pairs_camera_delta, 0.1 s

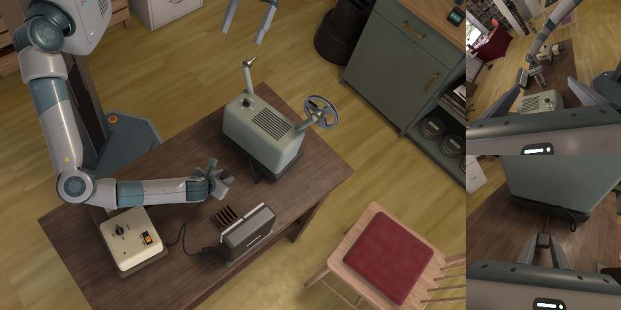R -27 77 1520, 34 -10 93, 81 54 -24, 35. L 25 -378 1316, -38 91 15, -75 -39 54, 128. Camera 1429, 7 -48 -87

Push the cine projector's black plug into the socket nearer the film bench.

R: position x=+0 y=-14 z=-53 rotation rx=+9.9 ry=+8.7 rz=+12.0 grip=-35 | L: position x=-1 y=+0 z=-1 rotation rx=+0.0 ry=+0.1 rz=+0.0
